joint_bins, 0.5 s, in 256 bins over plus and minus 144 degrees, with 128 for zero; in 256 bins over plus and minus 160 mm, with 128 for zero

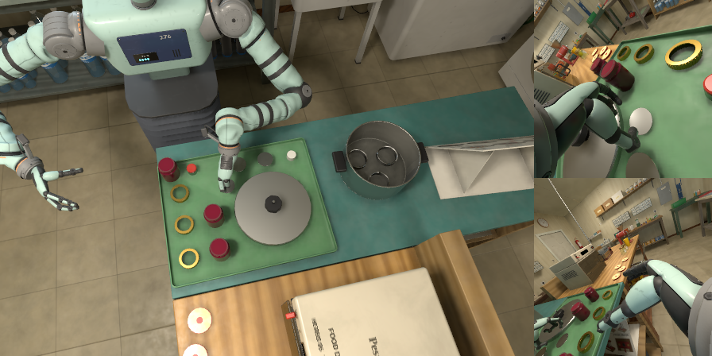R joints 3 72 0 119 120 -27 46, 461 -261 191, 14 95 -28, 99 -14 0, 81, tips 13 -10 103, 18 89 104, 3 90 105. L joints 40 42 -37 125 65 -107 80, 455 127 50, 0 0 -100, -96 27 0, 31, tips 13 -9 95, 13 -69 96, 5 -36 62. Torso joints 252. Base. Camera 896 135 1085, -38 11 -92, 20 98 3

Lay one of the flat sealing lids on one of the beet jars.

128 128 128 128 128 128 128 255 128 128 128 128 128 128 128 128 128 126 127 127 127 124 131 126 116 128 128 128 128 128 128 128 128 128 128 128 128 128
